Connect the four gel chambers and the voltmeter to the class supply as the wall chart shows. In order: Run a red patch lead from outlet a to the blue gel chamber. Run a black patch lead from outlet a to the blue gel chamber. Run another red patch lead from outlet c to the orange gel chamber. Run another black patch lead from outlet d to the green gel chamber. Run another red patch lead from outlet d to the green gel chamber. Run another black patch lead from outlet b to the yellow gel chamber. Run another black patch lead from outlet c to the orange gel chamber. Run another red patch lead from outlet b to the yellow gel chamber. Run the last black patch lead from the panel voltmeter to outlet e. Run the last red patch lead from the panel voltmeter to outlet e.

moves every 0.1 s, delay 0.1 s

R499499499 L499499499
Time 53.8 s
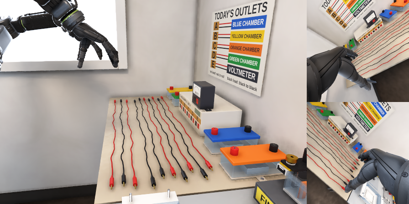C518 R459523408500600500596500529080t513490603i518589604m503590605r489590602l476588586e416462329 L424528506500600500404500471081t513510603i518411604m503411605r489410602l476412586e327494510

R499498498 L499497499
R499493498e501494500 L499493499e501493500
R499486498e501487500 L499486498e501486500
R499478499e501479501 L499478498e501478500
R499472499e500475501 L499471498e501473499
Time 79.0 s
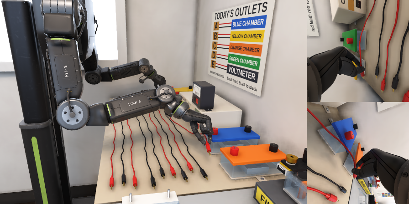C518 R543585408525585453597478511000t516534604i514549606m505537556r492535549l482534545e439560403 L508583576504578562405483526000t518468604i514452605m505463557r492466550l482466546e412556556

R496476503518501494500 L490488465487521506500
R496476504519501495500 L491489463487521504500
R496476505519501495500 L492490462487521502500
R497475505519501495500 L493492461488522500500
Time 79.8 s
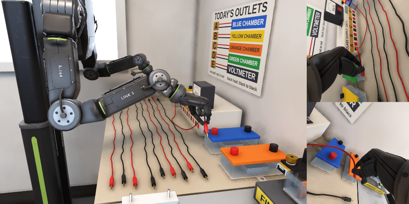C518 R541569413534594491594466496000t516534604i514549606m505537556r492535549l482534545e435559400 L505578551525591534430492571000t518468604i514452605m505463557r492466550l482466546e408551564

R500474510520501498500 L503500461495521489500
R502474512520502498500 L506502462497521487500
R504474513520502499500 L508504464499520486500
R508476515519503500500 L510507468501519485500
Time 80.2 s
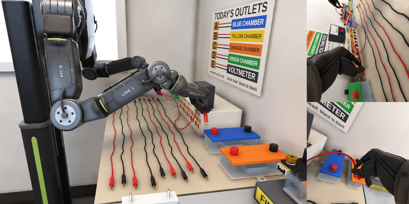C518 R542561417535593512593466486000t516533604i514549606m505537556r492535549l482534545e437559401 L507578537543588522449503586000t518468604i514452605m505463557r492466550l482466546e407551564

R513480517519503500500 L512510471503518484500
R518487519519503500500e521499512 L513513475505518483500
R521495519519503500500e520498505 L513516478506518483500
R522507516519504501500e515497499 L513519482507517483500
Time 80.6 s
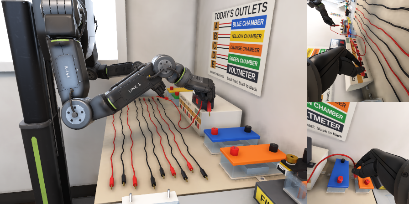C518 R546555424536588530593471476000t516533604i514549606m505537556r492535549l482534545e443560405 L512581528561578514470507595000t518468604i514452605m505463557r492466550l482466546e409551564

R520516513519505501500e509498497 L512521485508517484500
R516521508516504501500e504499499 L512523489509516485500
R511522505512503500500e500500502 L510524493509514487500
R507520502507502500500 L508522496506510491500
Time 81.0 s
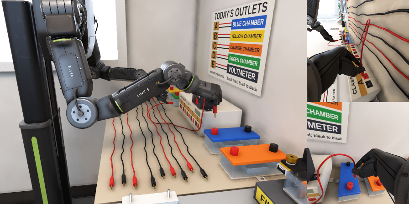C518 R553560428536581546592478467000t516533604i514549606m505537556r492535549l482534545e447559405 L517588523576564508489501599000t517468604i514452605m505463557r492466550l482466546e412550566

R504516501 L506518499
R502510501 L503512500
R500506500 L502506500
L500503499
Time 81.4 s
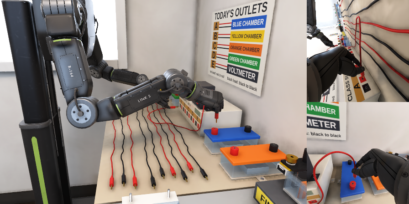C518 R555565429537579549591479465000t516533604i514549606m505537556r492535549l482534545e446559406 L519594522580559505496498600000t517468604i514452605m505463557r492466550l482466546e416549568

L500501499
R499500500
hold
hold
L499499500
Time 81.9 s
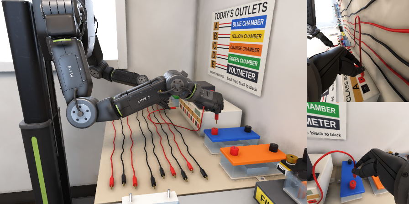C518 R555566429537579549591479465000t516533604i514549606m505537556r492535549l482534545e446559406 L520594522580560505496498600000t517468604i514452605m505463557r492466550l482466546e417550567

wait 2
R499502499503500500500 L501499501501504497500
R498505499506500500500 L503499502501508496500
R498508499508500500500 L504499503501512494500
R498509499508500500500 L505499503501512495500
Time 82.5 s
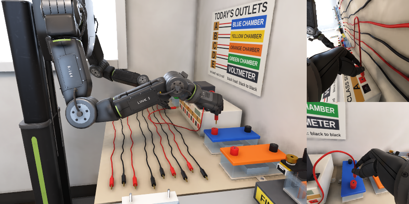C518 R555567429537577552591481464000t516533604i514549606m505537556r492535549l482534545e446559406 L520594522582557501501497600000t517468604i514452605m505463557r492466550l482466546e418549569

R499509499 L505499503500509496500
R499507499 L505498502
R499506499 L506498501500502499500
R499506500 L505499501
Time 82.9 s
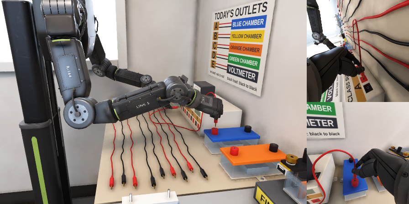C518 R555569429537574556591483463000t516533604i514549606m505537556r492535549l482534545e445559406 L522594523584554493510496599000t517468604i514452605m505463557r492466550l482466546e421547570

R499506500 L505500501
R499506500 L505500500
L504499500
hold
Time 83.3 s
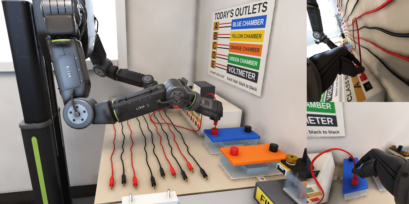C518 R555571429537574556591483463000t516533604i514549606m505537556r492535549l482534545e444560406 L524594523584554493511496599000t517468604i514452605m505463557r492466550l482466546e423548569

hold
hold
R499501500t497500500i500497499m500500507r500499506l501499505 L501500500500497499500t495501500i499501499m500500506r500501506l500501504
R499503500t497505498i500492497m500500505r500499505l501499503 L503500500500495499500t496496499i500506498m500500504r500500504l500501503
R499504500t498507498i501491497m500500501r500500501l501500500 L504500499500493499500t497494498i501507498m500500501r500499501l500500501
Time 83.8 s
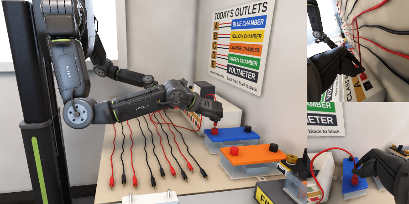C518 R555572429537574556591483463000t515533604i514550606m505536559r492534552l482533548e444560406 L525594524584554494509496600000t516469604i513452605m505464560r492466553l482467548e423548569

R499506500 L505499499500493500500m500500497r500500498l501500498
R500509500t499509497i502490497m500500497 L508499500t499492497i501509497r500500498
R500512500t499510496i502488496m500500497r500500498l500500498 L511499501500497500500t500491497i502510496m500500497r500500498l501500498
R500514500500500501500t498511496i501486495r500500498 L512500502t500489496i502512495r500500498l500500498
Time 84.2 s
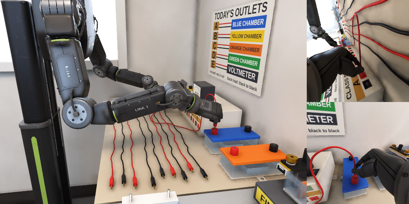C518 R554573429537574556591483463000t516534604i514549606m505537558r492534552l483534547e444560406 L526594524585553500502496600000t515468604i513452605m505464558r492466552l483467547e423548568

R500513500t498512495i501485494m500500497r500500498l500500498 L513500502t499488496i502513495m500500497r500500498
R500514500t498513494i502483493r500500498l500500498 L513499502t498487495i502515494r500500498l500500498
R500516501t498514494i503482493m500500498r500500498 L514500502t499486495m500500498r500500498
Rm500501498r500501498l500501499 L512500502m500499498r500499498
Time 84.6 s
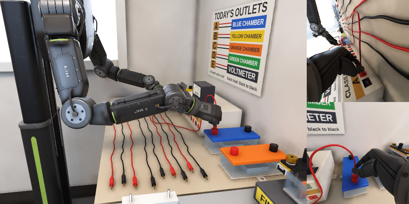C518 R554575429538573556591482462000t517535604i513549606m505537555r492534549l482534544e444560406 L528594524584554500502496600000t517467604i513452605m505463555r492466549l482467545e426549567

R501515501l500501499 Lt497487495i503516494l500499499
hold
Rt498511496i503484494r499501499l500501499
Rt497508497i502487495r499501500 Lr499499499l500499499
Rt497504499i501490497m500499502r500500501l500500501
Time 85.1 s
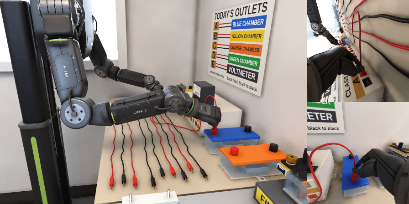C518 R554576429538573556591482462000t517536603i514550606m505538553r492535547l482535543e443560406 L529594524584554500502496600000t518466603i515452606m505462553r492465548l482466543e426549567

R502508501 L509501501
R502504501m500499503r500499503l501499503 L505501501
R502500501 L501501500
R502497501 L497501500
R501495500t497506498m500500501 L496501499
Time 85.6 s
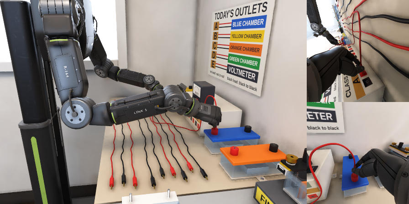C518 R554576429537574556591483463000t517535604i514550606m505537556r492535550l482534545e443560406 L528594524584554500502496600000t518466604i515452606m505462553r491464547l482465543e426549567

Rt498508497i501489497
Rt499511496i502489496r500500499
Rt500512495i502488495m500501498r500501498l500500499 Lt499486494
R499498500t500510496i502490496m500500498l500500498 Lt499488495i501514494
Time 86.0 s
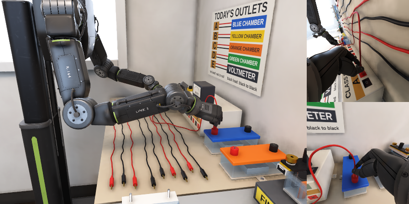C518 R555575429536574556591484463000t515534604i514549606m505537557r491535550l482534546e444560406 L528594524585553501501496600000t516467604i515452606m505462553r491464547l482465543e425548568

Rt500512495i501489496m500500498r500501498 Lt499493498i500509497m500500499r500499500
Rt500510496i501491497m500500499 Lt499496499i500505498
Rt500503499i500497499r500499500l500500501 Lt500498500i501502500m500500501r500501500
Rt500499500i501500500m500500501r500499501 Lt500500499i501500500m500500501r500501500
Rt500499500i500501500r500500501 Lt500500499i501499500
Rt500498500i500502500 L498500500t500501499i501498499
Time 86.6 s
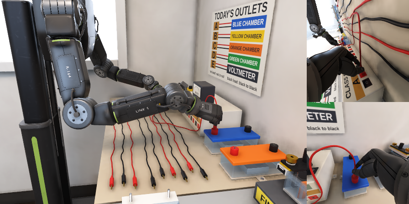C518 R555575429536574556591483463000t515532604i513550606m506537555r492535549l482534545e444560406 L528594524585553501502496600000t516469604i514451606m506462553r491465547l482465543e424548568

Rt501498500i500502500 Lt500502500i500498500
Rt500493500i499505499m500500501r500500501l500500501 Lt500505501i500495500m500500501r500500501l500500501
Rt499494500i499503499m500501503r500500502l501499502 L499499500t498505501i499496500m500501504r500502502l501502502
Rt498495500l501499503 Lt498505501m500501506r500501505l500501503
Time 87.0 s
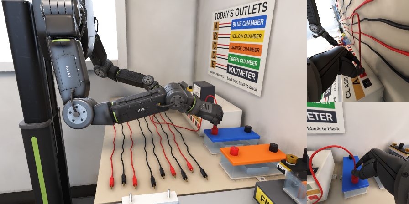C518 R555575429536574556591483463004t515528604i513553605m506537556r492535550l482534546e444560406 L527594524585553501502496600004t516472604i514447606m506462554r491465548l482465543e424548568

Rm500501503r500500502l500499503 Lt498503500i499499500m500501506r500501504l501502503
R498498499l500499502 L498498500t498502500m500500502l500501504
R496491496498500499500t499499500m500500502r500500502 L493491499499498501500i499500500m500500502r500500502
R494484492496499498500l500500501 L488484499498495502500m500500502l500500503
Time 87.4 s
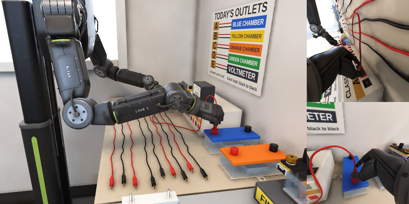C518 R554574429536574556591483463009t513525604i513555605m506538559r492535552l482533549e444560406 L527594524584553501501496600008t513476605i513445606m506464560r492466552l482467547e424548568

R491479489490498496500r500500502 L485477499497490505500r500500502
R489478486485497494500m500500501 L485473500495486508500m500500502r500500502
R487480484482497493500 L486472503494482510500
R486485483480498493500r500499501 L489472507494480511500r500500501
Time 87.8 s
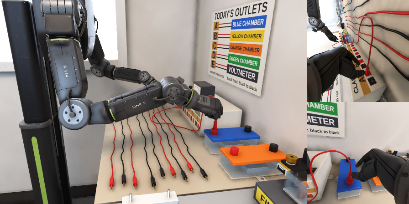C518 R552568425539579548591475467009t513524604i513555605m506538561r492535554l482533550e442559403 L523587524580559508491500600009t513476605i513445606m506464562r492466554l482467550e419548569

R486491482480499493500m500499501 L491473512495479512500r500500501
R486496481479499494500 L493474516497478512500
R486501481479500494500 L495476520498477511500
R486504482478500495500 L496478523498477511500e499512478
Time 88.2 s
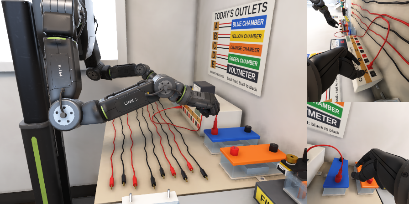C518 R548566418545585529589461476009t513524604i513555605m506537562r492534555l482533550e437559399 L520578528568570522468502595009t513476605i513445606m506464562r492466555l482467550e414552564

R487508483478501496500 L496482526499477510500
R488509483478501498500 L496485528500477509500
R489511484479502500500 L496489530501477508500
R490512485479502501500 L496492532502477507500
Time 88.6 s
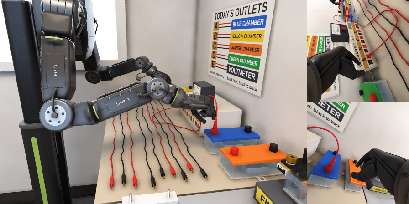C518 R544568412548587508587453486009t513524604i513555605m506537562r492534555l482533550e431558397 L518573537552577536444498583009t513476605i513445606m506464562r492466555l482467550e414555558

R491513486478502502500 L496496533503476506500
R492513486478502503500 L496500533504476505500
R493514487478502505500 L495503532505476504500
R493514488479503506500 L494505532506477502500
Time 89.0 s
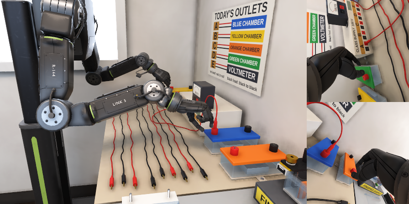C518 R541573406546587485588453496009t513524604i513555605m506537562r492534555l482533550e429559398 L516572549535579551425492565009t513476605i513445606m506464562r492466555l482467550e415557554

R494514489480503508500 L493508532506477501500
R494513490480502509500 L493510532507477499500
R495513490480502509500 L493512531507477498500e498507478
R496514491480501510500 L494513530507477497500
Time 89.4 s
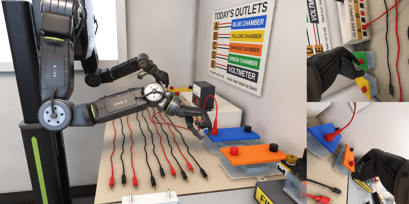C518 R539577402538585463592460504009t513524604i513555605m506537562r492534555l482533550e429559400 L514574560519575563410488542009t513476605i513445606m506464562r492466555l482467550e415558549

R497514492481501511500 L493515529507477496500
R497514492482501511500 L493516528507477495500e498503485
R497514493482500512500 L493518527507478494500e498501493
R497514494482500512500 L493519526506478493500e499500499
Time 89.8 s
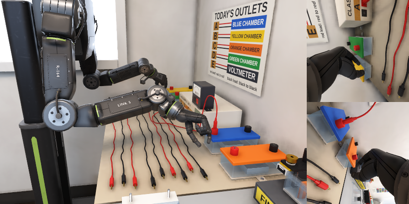C518 R538582398528579445596473510009t513524604i513555605m506537562r492534555l482533550e431559400 L511579570504570571402490516009t513476605i513445606m506464562r492466555l482467550e414560542

R498514496482499513500 L493521525506479492500e501500499
R498515496483499512500 L494522523505480491500e503501496
R498518496486499510500 L495524519504483492500e503500499
R498520496490499508500 L496524515503488494500e503499504
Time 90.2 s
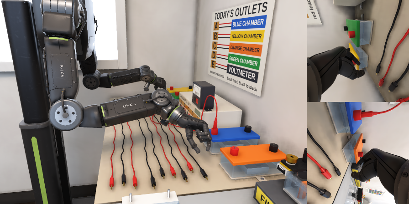C518 R538587396518569430598489515009t513524604i513555605m506537562r492534555l482533550e435559401 L508586579493566575400499491009t513476605i513445606m506464562r492466555l482467550e414560542

R498516497494499505500 L496519510502492497500e502499506
R499511499496499503500 L497513507
L498507503501498499500
hold
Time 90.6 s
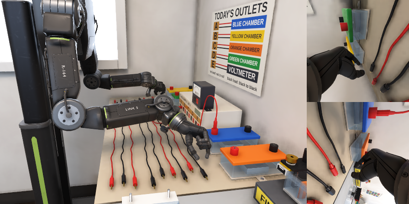C518 R537592395515564425599496516009t513524604i513555605m506537562r492534555l482533550e437559401 L507592582488564576402503482009t513476605i513445606m506464562r492466555l482467550e415560543

hold
R499500500 L499500500
hold
hold
R498512500 L499511500
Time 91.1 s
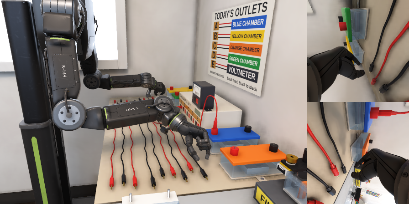C518 R537592395515564425599497517009t513524604i513555605m506537562r492534555l482533550e437559401 L507592582488564576402503482009t513476605i513445606m506464562r492466555l482467550e415560543

R498524500500499500500 L498523499
R498528501500498500500 L498527498
R499524501 L498524498
R499516501 L499516499
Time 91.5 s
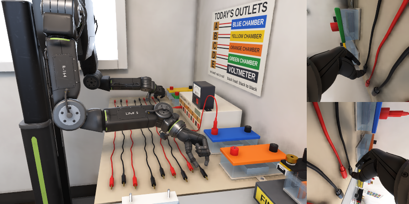C518 R537599396516564425598497518009t513524604i513555605m506537562r492534555l482533550e437560402 L507599582488564576402503482009t513476605i513445606m506464562r492466555l482467550e415560542

R499510500 L499509499
L499504500
L499502500
hold
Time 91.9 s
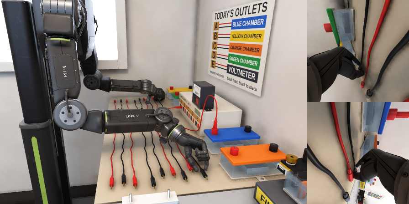C518 R537602396516564425598497518008t511525604i513555605m506537562r492534555l482533550e437560403 L507602582488564576402503482008t512476604i513445606m506464562r492466555l482467550e415561541

hold
R499501499t502499501 Lt502501500
Rt503498501
Lt503501500
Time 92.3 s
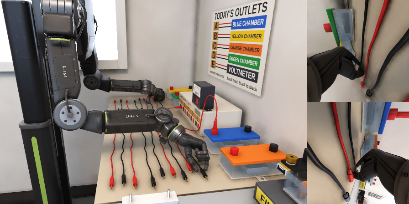C518 R537603396516564425598497518008t511525604i513555605m506537562r492534555l482533550e437560403 L507602582488564576402503482008t511476604i512445606m506464562r492466555l482467550e416561541

hold
Rt503498500
Rt504497500 Lt504501501
Rt502505500i500497500m499500501 Lt502496501i501506500
Rt501504500 L499500501t502496500
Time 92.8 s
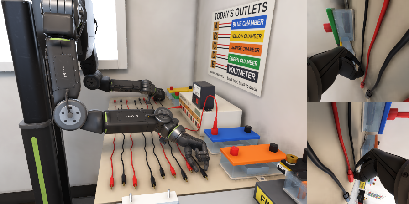C518 R537603396516564425598497518008t511525604i513555605m506537562r492534555l482533550e437560403 L507602582488564576402504482009t511476604i513445606m506464562r492466555l482467550e416561541

Ri500497500 Lt502494500i501506500
R500499500t501505500i500496500 L500500501t502496499i501505499
Lt502492498i502508497m500500499r500500499
Ri500495500 Lt502488496i502513495m500500497r500500497l501500498
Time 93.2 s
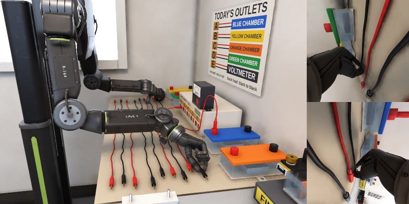C518 R537603396516564425598497518002t511529604i513551605m505537563r492534555l482533550e437560403 L507602582488564576402504482001t512471604i513450606m506464563r492466555l482467550e416561541

R499498500t502503499i501496499m500500499 L498498500t502488496i502512495
R499495499t501507498i501493498m500500497r500500498l501500499 L498495500i502511496m500500497
R499494500t501505498i501495498l501500498 L499494500t501492497i501509497m500500497r500500498l501500498
R499495500t501505499m500500497r500500497 L499495500t501495499i501505499r500500498
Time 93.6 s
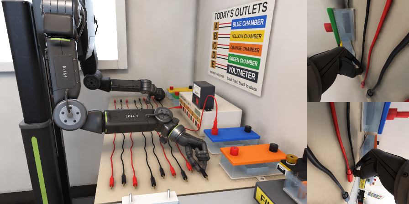C518 R537602396516564425598497518000t512531604i513548605m505537561r492534554l482533549e437560403 L507602582488564576402503482000t512469604i514453605m506464559r492466553l483467548e415561541

R499497500m500500497l500500498 L499497500500499500500t501497499i501504499m500500497r500500498l500500498
Rr500500498 Lr500499498
Rt500505498m500500498r500501498l500501498 Lt500496499m500499499l500499499
hold
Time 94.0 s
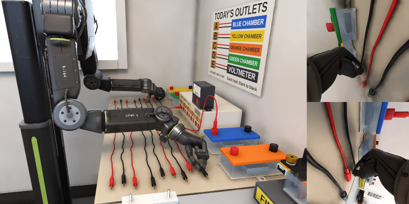C518 R537601396516564425598497518000t512531604i514548605m505537558r492534552l482533547e437560402 L507601582488564576402503481000t513470604i514453605m506464556r492466550l482467545e415561541

Rt505509497i502495498
Rt506512495
hold
Rt504510496i500493498
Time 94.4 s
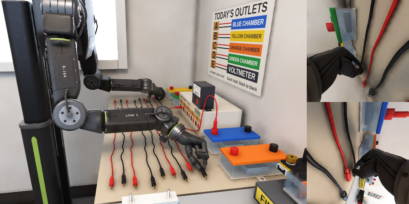C518 R537601396516564425598497518000t516534603i515550605m505537557r492535551l482534546e437560402 L507601582488564576402503481000t512470604i514453605m506463556r492466550l482466545e415561541

Rt502507498
Rt501506498
Rt500505498
hold
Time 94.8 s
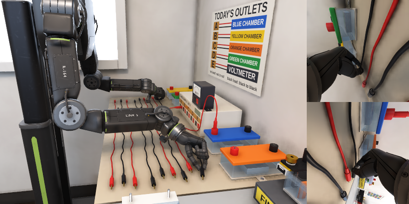C518 R537601396516564425598497518000t518534603i514550605m505537557r492535551l482534546e437560402 L507601582488564576402503481000t512470604i514453605m506463556r492466550l482466545e415561541

hold
hold
Lt506491497i501505498
Lt506490497
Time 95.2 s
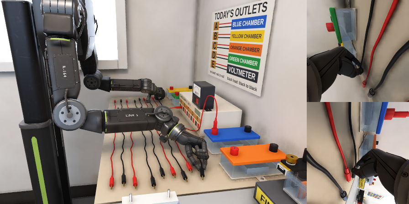C518 R537601396516564425598497518000t518534603i514549605m505537557r492535551l482534546e437560402 L507601582488564576402503481000t512470604i514453605m506463556r492466550l482466545e415561541

Lt505491497
Lt502493498i501506498
Lt500494498i501507498
Lt499495498
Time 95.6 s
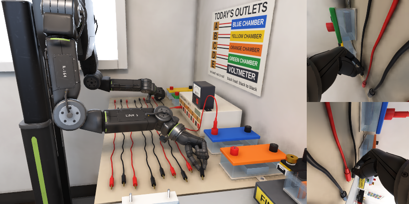C518 R537601396516564425598497518000t518534603i514549605m505537557r492535551l482534546e437560402 L507601582488564576402503481000t517468604i515452605m506463556r492466550l482466545e415561541

hold
hold
hold
R500488501502500499500 L499487498498503502500t501494498
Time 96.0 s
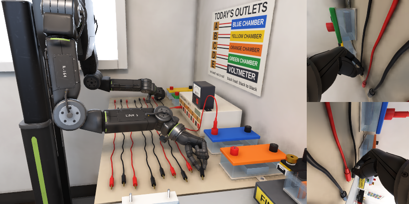C518 R537601396516564425598497518000t518534603i514549605m505537557r492535551l482534546e437560402 L507601582488564576402503481000t516469604i515452605m506463556r492466550l482466545e415561541

R502476501505500498500t499506498 L499474496497507504500
R504465503509501496500 L499467492494512506500
R507461504513501494500e503497492 L498467488492516508500t500494498
R510460506516502493500t499507498 L499470484491519510500
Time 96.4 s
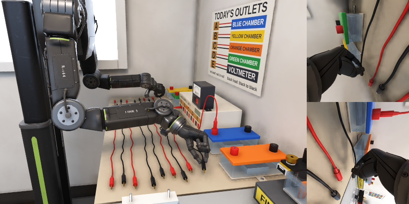C518 R538594396518569429598493517000t518534603i514549605m505537557r492535551l482534546e436559401 L507593580491567574401498489000t517469604i515452605m506463556r492466550l482466545e414560544

R513460508517502493500 L499472481490520510500
R515462509518502493500 L500476478489521510500
R516463510518501493500 L500478477488521509500
R517465511518501493500 L500481476488521509500
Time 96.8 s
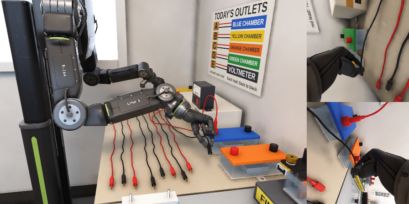C518 R543582399522580443598482513000t517534604i514549605m505537557r492535551l482534546e439559400 L507585574499574567402487513000t516469604i515452605m506463556r492466550l482466545e412557552

R518466512518501493500 L499482476488521508500
R520468513519501494500 L500484475488521507500
R521470514519501495500 L500486474487520506500
R522471515519501495500 L500487473487521505500e506489522
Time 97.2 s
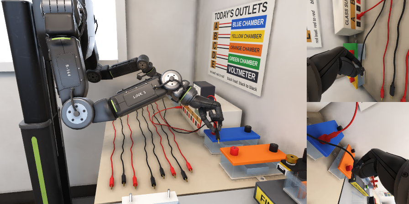C518 R549571404527588461596474507000t517534604i514549605m505537557r492535551l482534546e444558401 L508580566507583556409482537000t516469604i515452605m506463556r492466550l482466545e413554559

R523473516519501495500 L501489472486521503500e506483530
R523475517519501495500 L501491471487522501500e505477536
R524477517519501496500 L501493470487521500500e505478532
R524479518519500497500 L501495470488521498500e503484521
